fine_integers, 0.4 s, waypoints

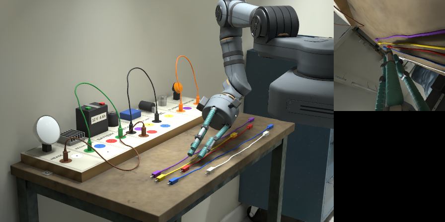R 382 58 41, 7 89 -44, -3 -44 -90, 23. Base. Camera -179 1340 585, 44 -85 -29, -89 -46 1
38240,5765,4069,-20305,741,-467,2334,0,0,0

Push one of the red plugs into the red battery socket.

38312,6477,3934,-20357,754,-449,2336,2,-17,0
